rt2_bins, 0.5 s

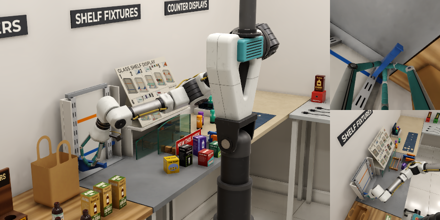R 672 33 73, 44 -1 -90, -10 99 -6, 9, tips 0 -19 200, 3 4 199, -8 4 198. Base. Camera -739 1393 837, 57 -77 -27, -80 -59 -1

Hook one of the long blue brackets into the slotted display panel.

0 134 129 128 128 128 128 255 128 128 128 128 128 128 128 128 128 128 128 128
